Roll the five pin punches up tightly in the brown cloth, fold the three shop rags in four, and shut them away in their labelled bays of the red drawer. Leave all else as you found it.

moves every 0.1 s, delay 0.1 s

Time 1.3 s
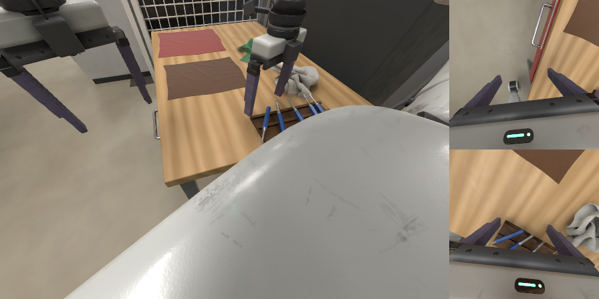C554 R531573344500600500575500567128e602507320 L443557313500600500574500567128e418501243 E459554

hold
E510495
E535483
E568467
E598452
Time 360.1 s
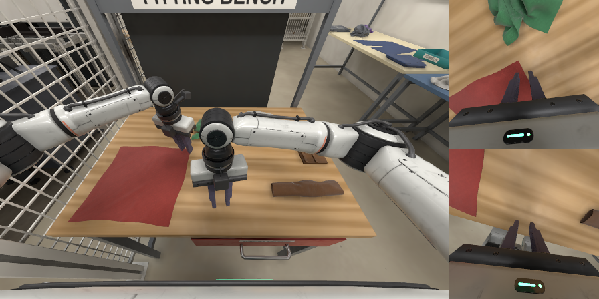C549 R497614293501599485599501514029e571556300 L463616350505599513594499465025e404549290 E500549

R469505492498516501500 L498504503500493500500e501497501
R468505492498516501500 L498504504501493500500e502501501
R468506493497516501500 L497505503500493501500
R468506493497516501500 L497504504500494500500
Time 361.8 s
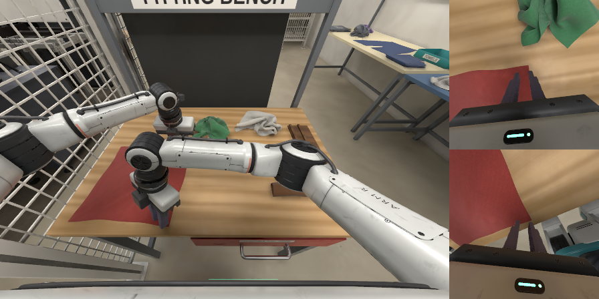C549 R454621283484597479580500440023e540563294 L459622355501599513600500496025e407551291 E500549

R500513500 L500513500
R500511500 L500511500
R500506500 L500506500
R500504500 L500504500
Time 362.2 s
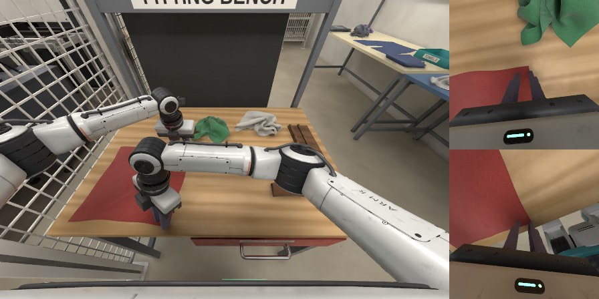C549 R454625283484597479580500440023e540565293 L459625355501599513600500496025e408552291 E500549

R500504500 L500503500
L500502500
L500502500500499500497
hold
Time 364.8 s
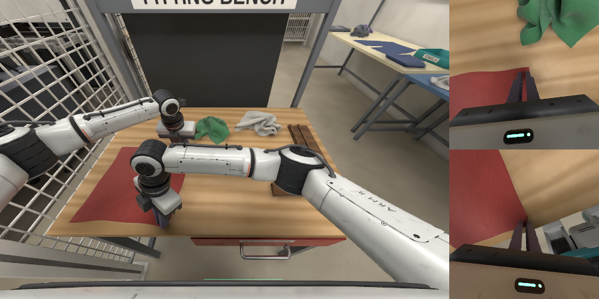C549 R454626283484597480580500439010e540566293 L459626355501599514600500496010e408553291 E500549

R500501501499500500505
R500501500 L499502500500500500503
hold
R500501500500500500495 L499502500500500500495
hold
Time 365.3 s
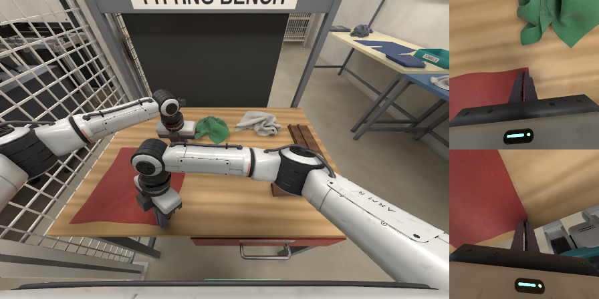C549 R454626283484596479580500439005e540566293 L459626355501599514600500496005e408553291 E500549

hold
hold
hold
hold
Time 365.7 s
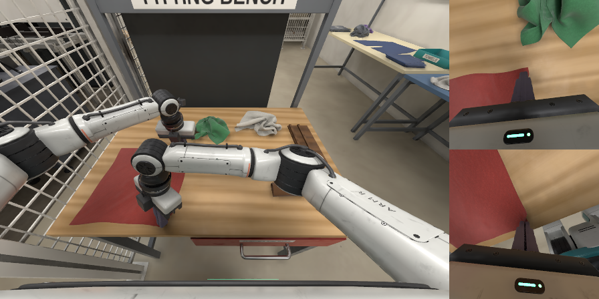C549 R454626283484596479580500439002e540566293 L459626355501599514600500497000e407553291 E500549

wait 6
L499499499
L499496499500500500520
L498496500
L496498501500500500540
L495499501
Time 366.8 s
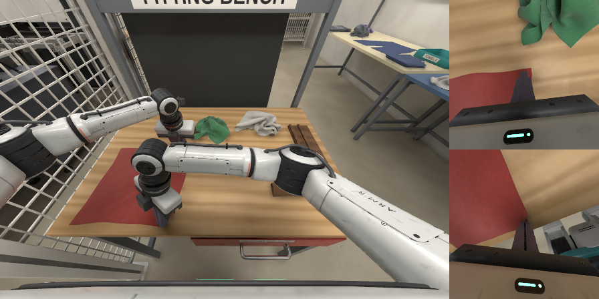C549 R454626283484596479580500439002e540566293 L459625355501599514600500497008e407553291 E500549

L496499500
L498499500
hold
hold
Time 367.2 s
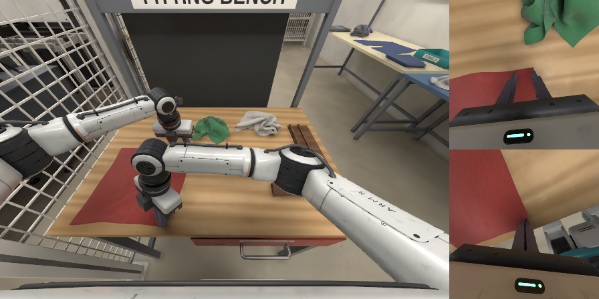C549 R454626283484596479580500439002e540566293 L457625355501599514600500496040e406552290 E500549

hold
L502502504500500500497
L504504508
L503504506
L501503502
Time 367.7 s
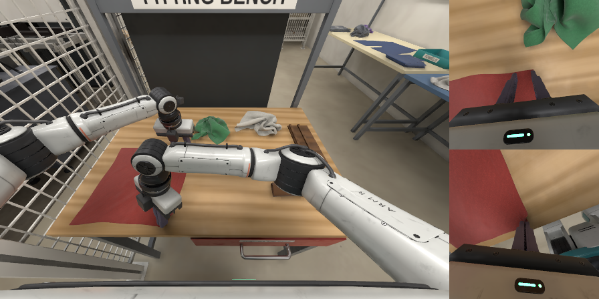C549 R454626283484596479580500439002e540566293 L458626357501599514600500496037e408553291 E500549

L500502500
L500502500
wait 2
L500502500500500500496
hold
L500502500499500500496
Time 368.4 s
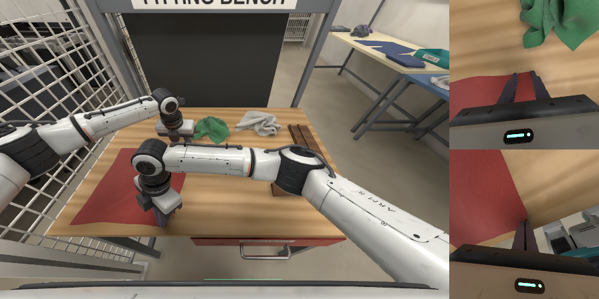C549 R454626283484596479580500439002e540566293 L458626357501599514600500496037e408553292 E500549

hold
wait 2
L500502500500500500495
hold
L500502500500500500495
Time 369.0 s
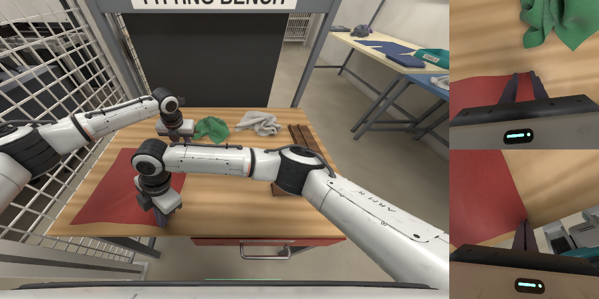C549 R454626283484596479580500439002e540566293 L458626357501599513600500496033e409553292 E500549

hold
hold
hold
L500502500500500500495
hold
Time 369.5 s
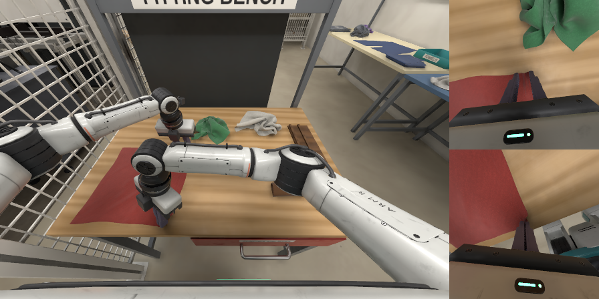C549 R454626283484596479580500439002e540566293 L458626357501599513600500497028e409553292 E500549

hold
hold
L499502500500500500495
hold
hold
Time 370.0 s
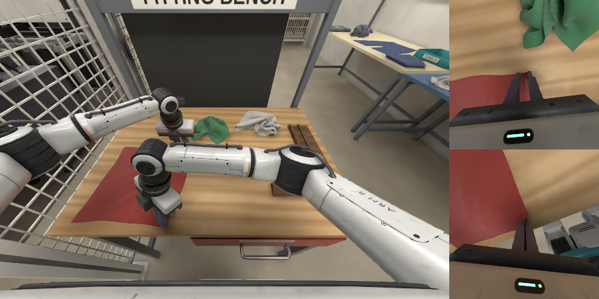C549 R454626283484596479580500439002e540566293 L458626357501599514600500497019e409553292 E500549

hold
L500502500500500500496
hold
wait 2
L500502499500500500495
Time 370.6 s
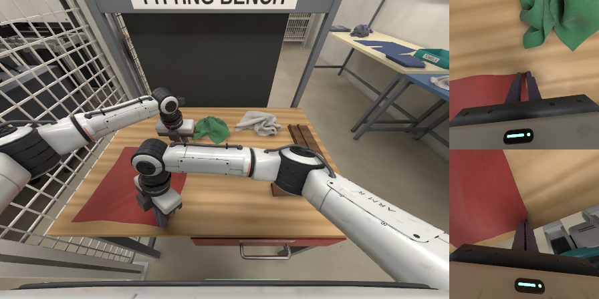C549 R454626283484596479580500439002e540566293 L458626357501599514600500497015e409553292 E500549

hold
hold
hold
L499502500500500501497
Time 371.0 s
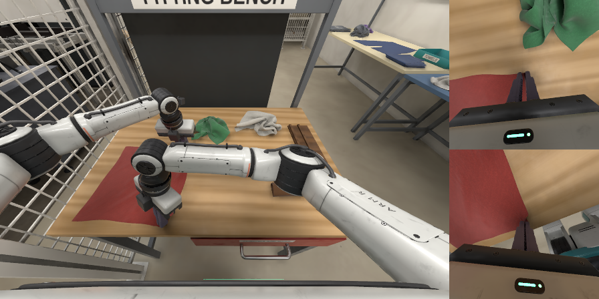C549 R454626283484596479580500439002e540566293 L458626357501599514600500497010e408553292 E500549

L499502500500500501505
hold
hold
L500502500500500500495
hold
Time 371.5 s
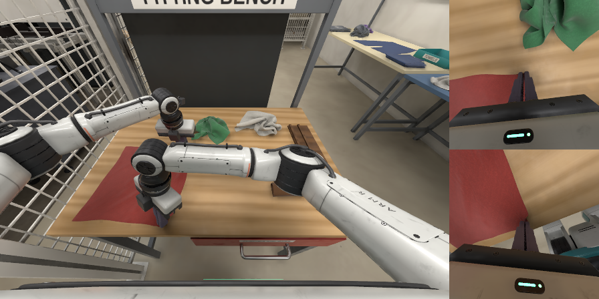C549 R454626283484596479580500439002e540566293 L458626357500599514600500496005e409553292 E500549

hold
hold
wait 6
R507496500501498499500 L505497500
R514491500501497499500 L512492500
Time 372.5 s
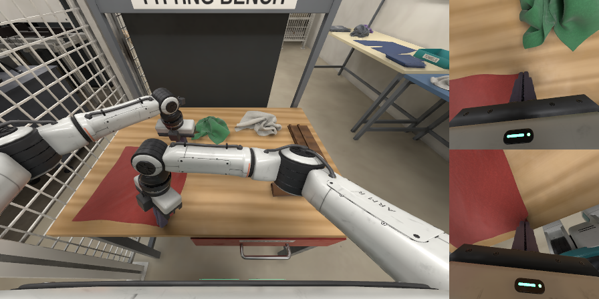C549 R454626283484596479580500439002e540566293 L458626357500599514600500496002e409553292 E500549

R517489501500496500500 L515489501500499500500e509492506
R517489501500496500500 L515488501
R516488500500496499500 L514488501
R517488500501496499500 L515489501
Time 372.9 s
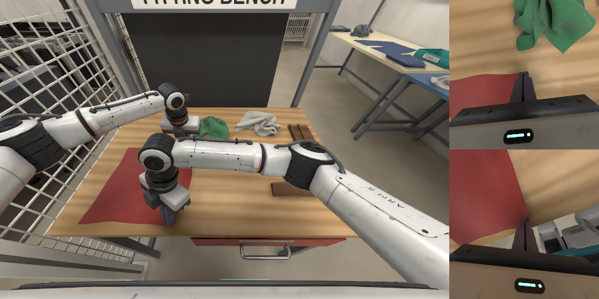C549 R461622283485597479583500444002e545564296 L464622358500599514600500497002e412551294 E500549

R522486501501494499500 L519486501500499499500
R527482501501492499500 L523482501
R530481501501492499500 L525480502500499500500
R530482501501492499500 L525481502
